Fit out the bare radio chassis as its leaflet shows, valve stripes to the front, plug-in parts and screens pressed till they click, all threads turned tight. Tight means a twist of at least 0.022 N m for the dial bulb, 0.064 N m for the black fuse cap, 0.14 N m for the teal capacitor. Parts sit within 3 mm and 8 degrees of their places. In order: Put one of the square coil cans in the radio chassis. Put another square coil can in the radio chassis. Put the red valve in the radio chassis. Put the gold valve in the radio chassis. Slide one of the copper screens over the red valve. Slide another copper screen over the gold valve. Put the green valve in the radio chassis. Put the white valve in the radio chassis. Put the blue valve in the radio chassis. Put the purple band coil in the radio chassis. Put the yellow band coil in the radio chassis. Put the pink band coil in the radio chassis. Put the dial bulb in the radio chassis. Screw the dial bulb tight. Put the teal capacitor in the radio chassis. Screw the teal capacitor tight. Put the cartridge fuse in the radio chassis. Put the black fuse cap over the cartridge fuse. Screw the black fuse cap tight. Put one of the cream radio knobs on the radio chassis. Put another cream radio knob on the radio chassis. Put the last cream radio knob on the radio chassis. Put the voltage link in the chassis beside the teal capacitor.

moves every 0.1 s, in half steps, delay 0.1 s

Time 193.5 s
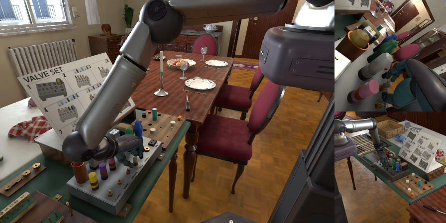C528 R475618369530594515540473587031t515524624i524570625m506570625r490540566l479540559e500509364

R502490501e494474448
R502470501e491462467
R503444507e488438492
R503414517e485410514
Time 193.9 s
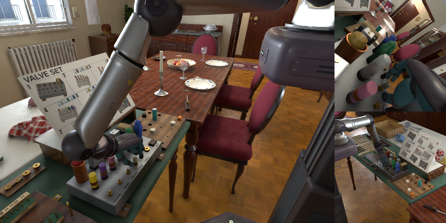C528 R475616369530594515540473587031t515524624i524570625m506570625r490540566l479540559e499504356

R507398536500492500500e489384527
R513400567501468503500
R517418596498446506500
R523446617497426508500
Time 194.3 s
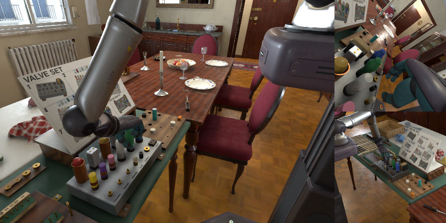C528 R476600376528594518532473591031t515524624i524570625m506570625r490540566l479540559e497486359

R523468627497420508500
R524486629497416508500
R523494627496416509500
R523498619494422508500
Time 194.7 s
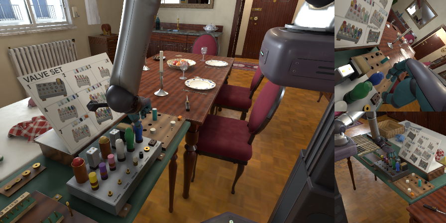C528 R478595397513596526490475596031t515524624i524570625m506570625r490540566l479540559e498468363

R524498611494428506500
R523500605495432504500
R521500604493434503500
R520502603492434504500
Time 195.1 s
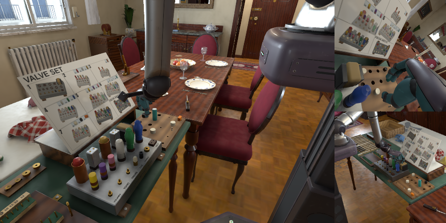C528 R480595416499597526453477585031t515524624i524570625m506570625r490540566l479540559e500464366

R519502604489432505500
R516502608491430506500
R517502611489426505500
R516502615489426505500
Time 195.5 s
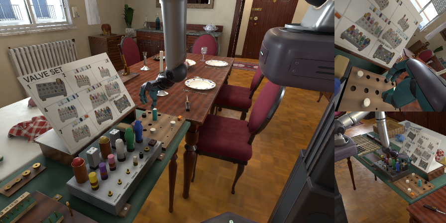C528 R482595433490598519424480562031t515524624i524570625m506570625r490540566l479540559e504464388

R517508618489424505500
R518520623491424503500e595544642
R519538619492428502500
R517564603493442500500
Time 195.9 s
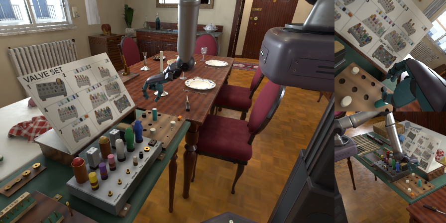C528 R484597452483598508405481526031t515524624i524570625m506570625r490540566l479540559e518467414

R515586578494460498500
R511590548
R504576522500490500500
R503546507
